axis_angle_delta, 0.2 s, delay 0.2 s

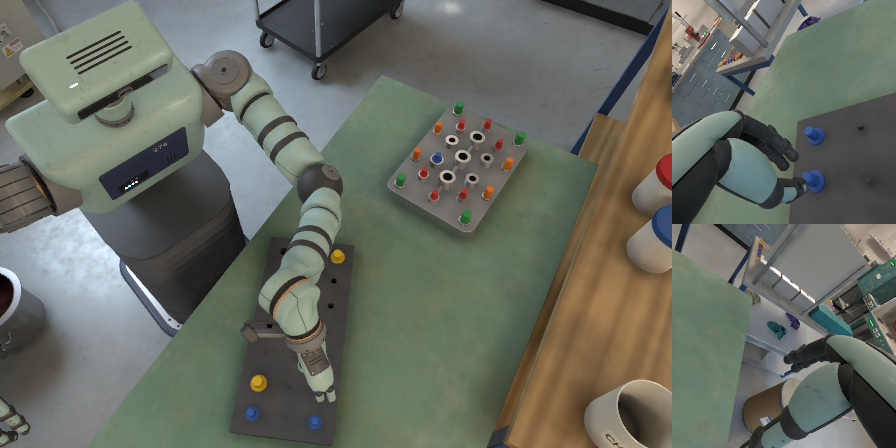R 508 -326 334, 0 0 -100, 98 -21 0, 81, tips 13 -10 103, 18 89 104, 3 90 105. L 697 -24 70, -1 1 -100, -98 20 1, 17, tips 13 -25 104, 20 -54 106, 6 -54 105. Base. Camera 845 -125 908, -37 35 -86, 68 74 1

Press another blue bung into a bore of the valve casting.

right position: 0.0 0.1 0.0; thumb: 0.0 0.0 0.0
left position: 0.2 0.0 -0.4; rotation: -0.90 -0.40 0.17 0.6; gripper: 1.7; thumb: 0.0 0.1 0.0; index: 0.0 0.0 0.0; middle: 0.0 0.0 0.0
base: 0.0 0.0 0.0
